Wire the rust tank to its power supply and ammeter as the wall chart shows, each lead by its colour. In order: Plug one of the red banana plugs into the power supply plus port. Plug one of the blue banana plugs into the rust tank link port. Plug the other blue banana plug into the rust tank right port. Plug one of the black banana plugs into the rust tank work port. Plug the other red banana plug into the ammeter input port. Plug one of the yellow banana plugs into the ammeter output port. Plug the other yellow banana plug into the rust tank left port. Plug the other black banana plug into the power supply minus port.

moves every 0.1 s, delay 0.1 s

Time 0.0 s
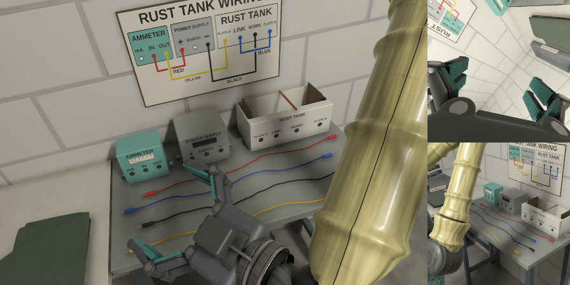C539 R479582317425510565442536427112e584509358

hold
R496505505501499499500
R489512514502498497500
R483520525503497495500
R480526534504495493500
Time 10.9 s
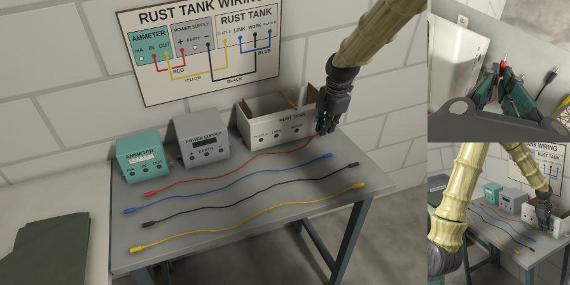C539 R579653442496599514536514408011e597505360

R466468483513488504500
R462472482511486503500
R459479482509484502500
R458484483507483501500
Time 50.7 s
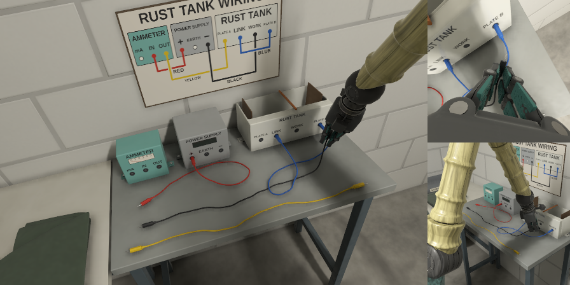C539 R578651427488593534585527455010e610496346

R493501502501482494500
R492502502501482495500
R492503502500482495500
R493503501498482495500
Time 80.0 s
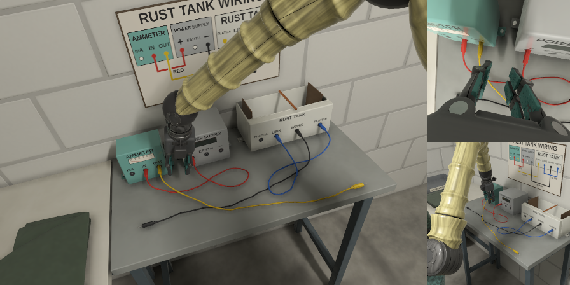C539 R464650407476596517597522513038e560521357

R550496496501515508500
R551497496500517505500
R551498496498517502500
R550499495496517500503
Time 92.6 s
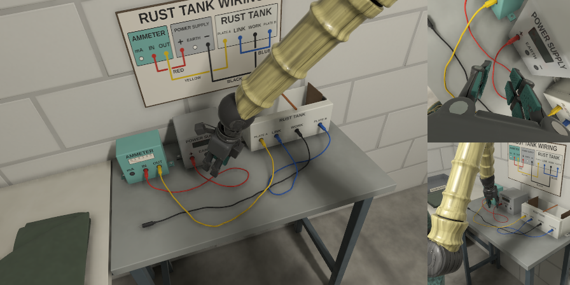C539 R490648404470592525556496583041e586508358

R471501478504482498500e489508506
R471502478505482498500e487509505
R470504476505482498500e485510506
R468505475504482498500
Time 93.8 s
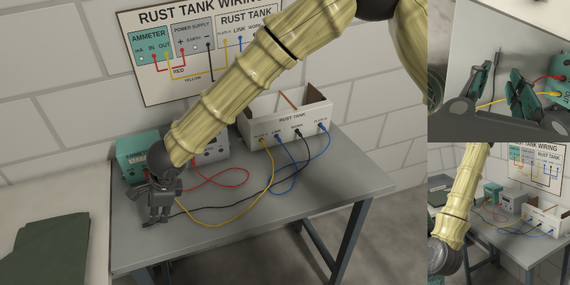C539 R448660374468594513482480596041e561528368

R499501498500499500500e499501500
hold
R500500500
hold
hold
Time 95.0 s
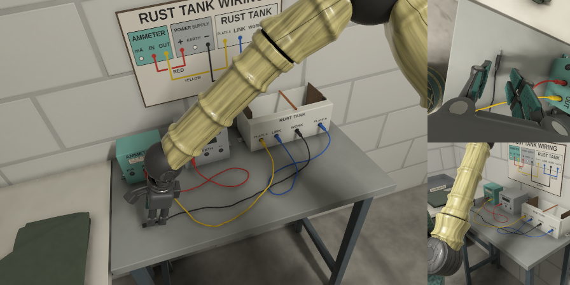C539 R448660373468594513481480596041e559530368

R495506501496500491500
R493509502495499487500
R492510501495499485500
R493510500495499486500
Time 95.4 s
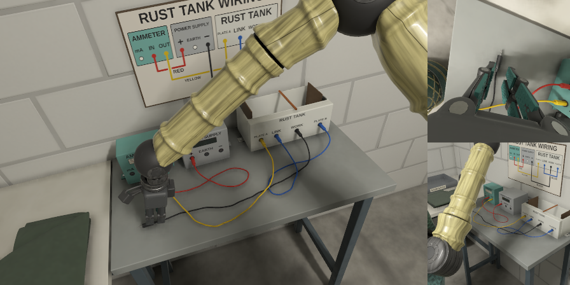C539 R446662374479597508478487597025e557537375

R495511500496499487500
R498512501497499490500
R499512500498499493500
R500508499499500496500
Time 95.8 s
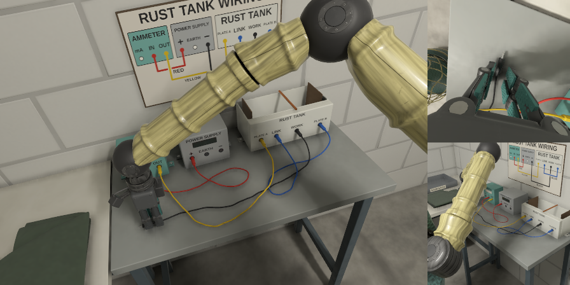C539 R444667374497600501475499597025e549548378

R500505499
R500503500
R500503500500500500490
R500503500500500500490
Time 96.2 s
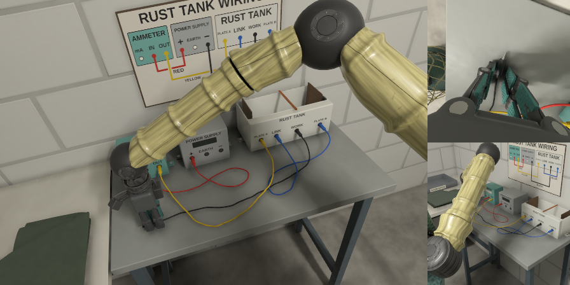C539 R444669374501600500475501597025e547551378

R500503499500500500479
hold
hold
hold
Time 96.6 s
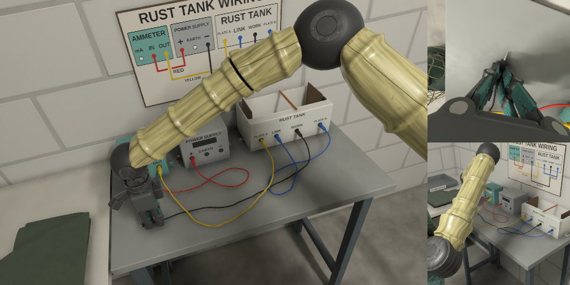C539 R444669374501600500475501597011e547551378

hold
hold
R502489502500501501500
R505476505501503504500e517483503
R510471511501507508500
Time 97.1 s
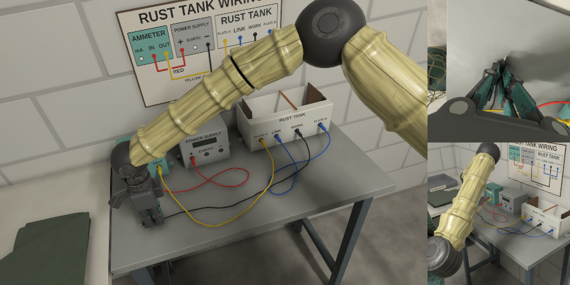C539 R444667375499600500477500597011e548550378

R516477516501511511500
R517481519502512513500
R517483519503512513500
R518483519503513512500
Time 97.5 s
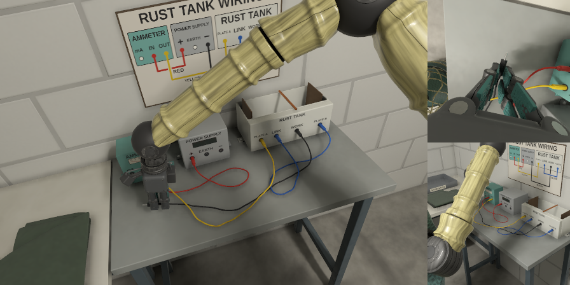C539 R451657382483598505492494600011e561538379

R519484520503513511500
R519486520503514510500
R519488518502516508500e516474480
R519490516500517507500e512478481
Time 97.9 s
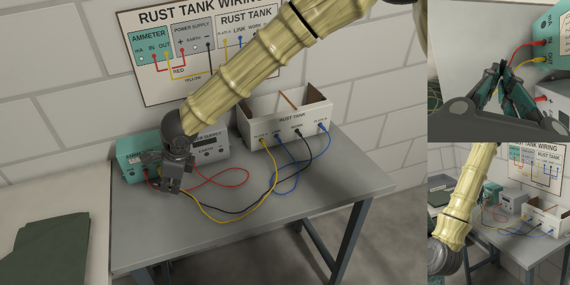C539 R458651389470595513511490599011e572525373

R518492516499517506500
R518495514498517504500
R517496512497517503500
R516498511496517503500
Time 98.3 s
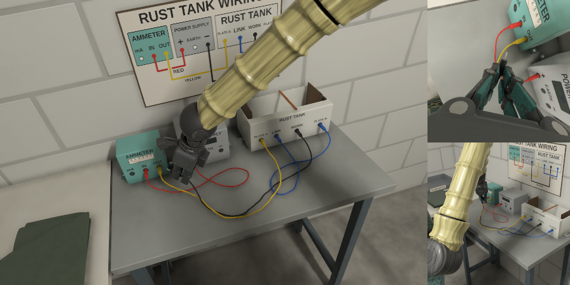C539 R467648396466592521540494591011e575516364

R516499511495517503500
R516501511494517502500
R516502510495516502500
R518503510495517501500
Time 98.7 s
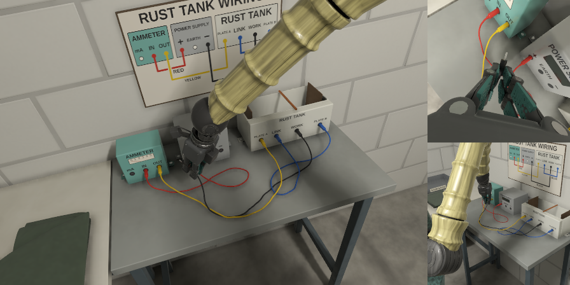C539 R474648401468592522562503578011e577513360

R520504509495517499500
R521505509495517497500
R523507510494516496500e503501503
R524509509493515495500e505503510
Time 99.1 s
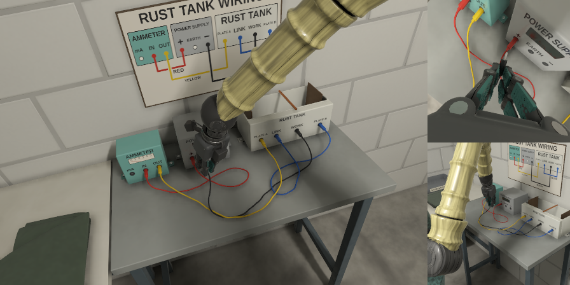C539 R483650404475594523580507560011e577511357

R525511509493515493500e503505512
R524512509492514491500e501507513
R524512507492513491500e502509515
R523512507491513492500e503510518
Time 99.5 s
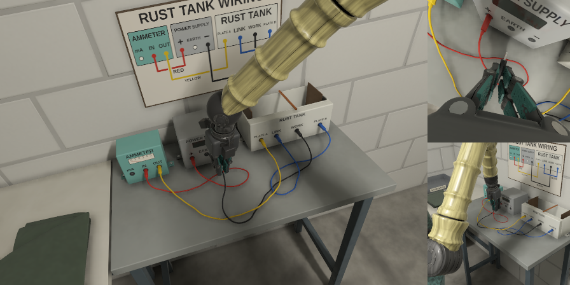C539 R494654408489598515591504541011e579513362

R520511509491512493500
R512510511491508494500
R504508511491503495500
R500504509
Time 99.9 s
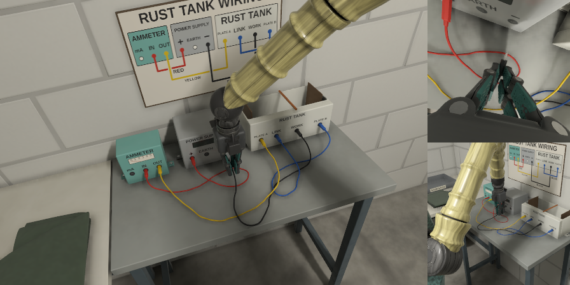C539 R501659412500600503596500526011e581518370

R499501504
R499499500
R499499500
R500500501500501500500
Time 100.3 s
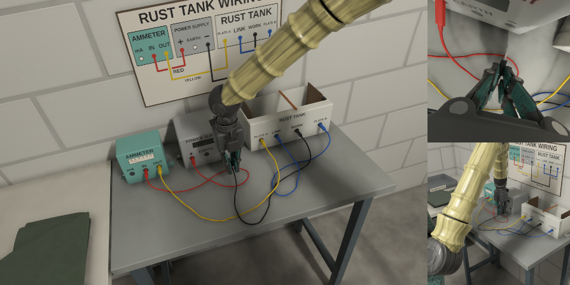C539 R501659413501600500596499527011e581521375

hold
hold
hold
hold
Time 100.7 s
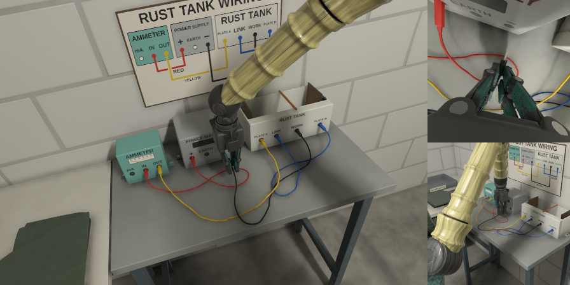C539 R501659413501600500597499526011e581521375

R493500509
R487500518
R487501520
R491501517
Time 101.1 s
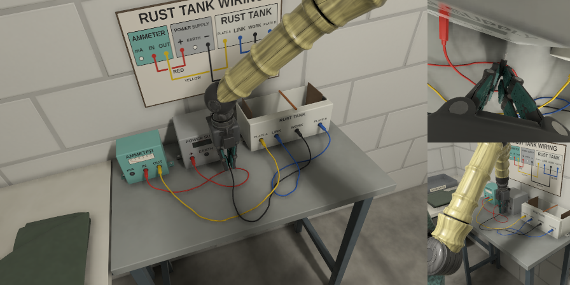C539 R498660419501600499597499526011e580523377

R495500514
R496499513
R496500513
R496500513
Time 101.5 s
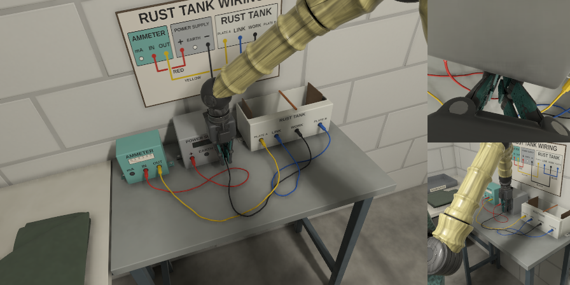C539 R496660424501600499597499526011e578527380

R497500510e502505507
Re503503504
hold
hold
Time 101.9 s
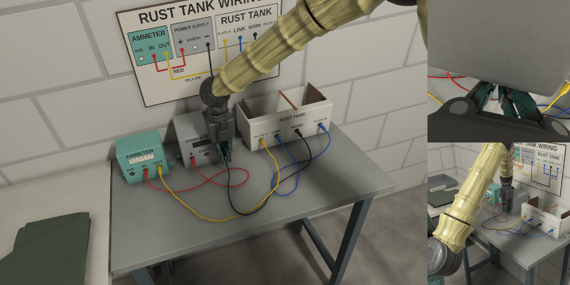C539 R495660425502600498597499526011e579529382

R499500503
R500501500
R501500499
R500500499
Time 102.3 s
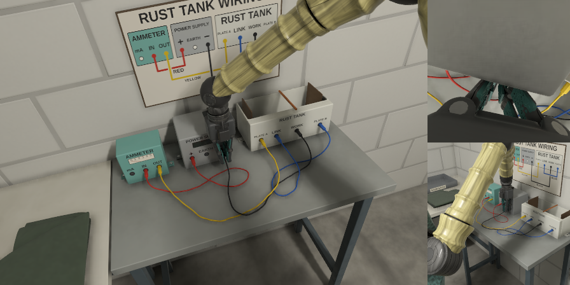C539 R495660425501600499597499526011e579528381

R500500499500500500500
hold
R501500499500500500514
hold
hold
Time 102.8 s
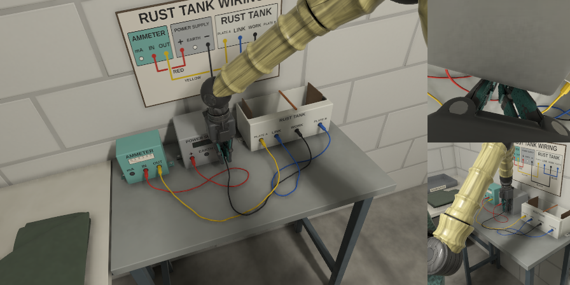C539 R496660425501600499597499526017e579528381

hold
R499500500
hold
hold
hold
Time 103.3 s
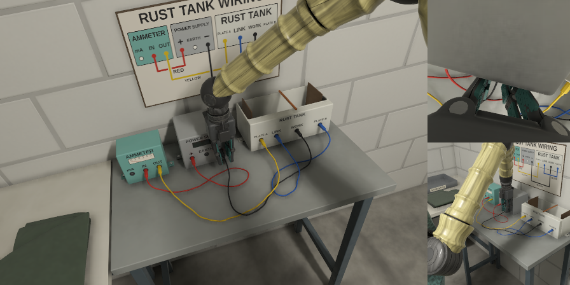C539 R495660425501600499597499526025e579528381

R502486493504500501500
R505473486508500503511
R510465474511500504500
R514466465512500504533
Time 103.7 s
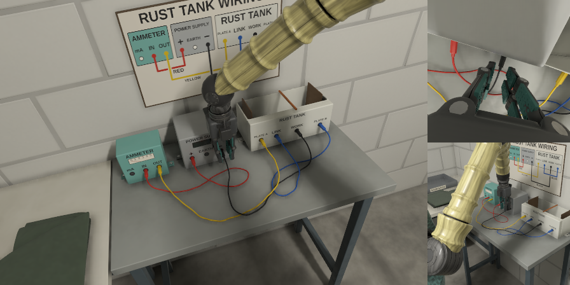C539 R497653421498600507597500526031e580522374

R516468461511500506500
R516469459508499509540
R517469458505498512532e539468460
R516471460502498514540e546473470
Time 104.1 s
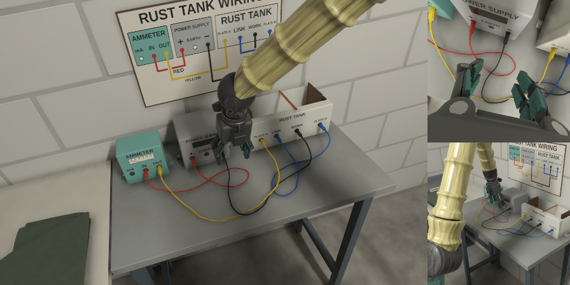C539 R503639404487597522596507527081e586504349

R513476466500499513500e542480476
R510481474500499510510e533487483
R505489485500499506500
R502495493
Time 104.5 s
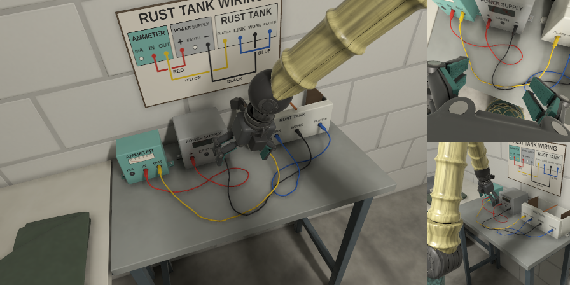C539 R508629390470592524593522529112e603494337

R500499498
hold
hold
hold
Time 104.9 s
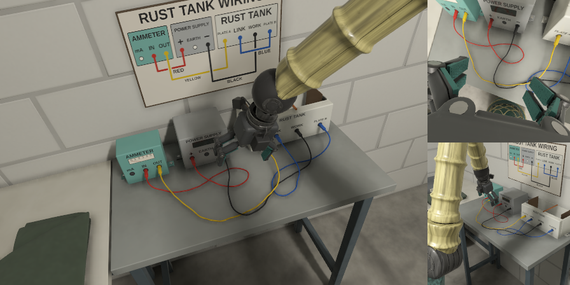C539 R508628389469592524593523529112e605493336

hold
hold
hold
hold
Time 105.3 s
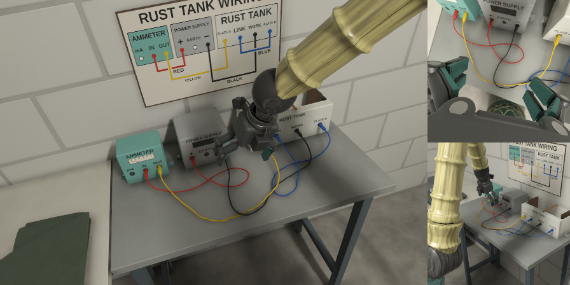C539 R508628389469592524593523529112e605493336

hold
hold
hold
hold
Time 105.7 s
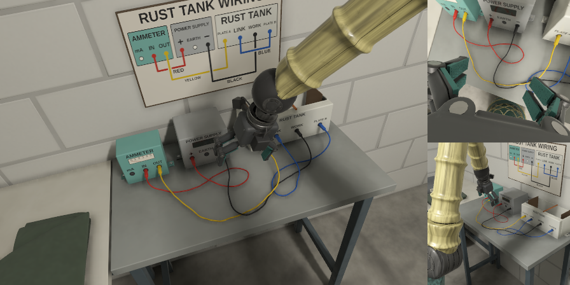C539 R508628389469592524593523529112e605493336

done
